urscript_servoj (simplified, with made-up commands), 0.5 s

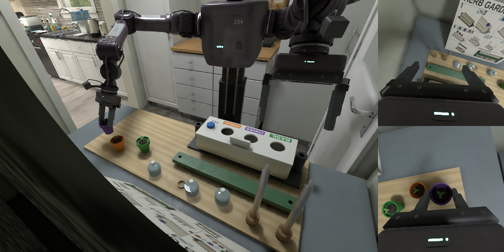R joints 110 68 -121 95 -57 -12 -49, 578 -430 118, 43 -13 -89, -30 -96 0, 55. L joints 122 28 -114 65 -72 13 -52, 697 229 327, 45 1 -89, 1 -100 0, 110. Torso joints 762. Base. Camera 1050 148 549, -74 -31 -60, -34 94 -6
right: servoj([1.9235, 1.1943, -2.1132, 1.6495, -0.9930, -0.2065, -0.8557])
right: rq_move(128)
left: servoj([2.1281, 0.4954, -1.9866, 1.1365, -1.2603, 0.2191, -0.9025])
left: rq_move(0)
set_torso([0.762])
set_base([0.000, 0.000, 0.0000])

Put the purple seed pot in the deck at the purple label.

right: servoj([2.0174, 1.1709, -2.0610, 1.9774, -1.1431, -0.2542, -0.6714])
right: rq_move(130)
left: servoj([2.1272, 0.4939, -1.9870, 1.1352, -1.2597, 0.2191, -0.9026])
set_base([0.000, 0.000, -0.0003])
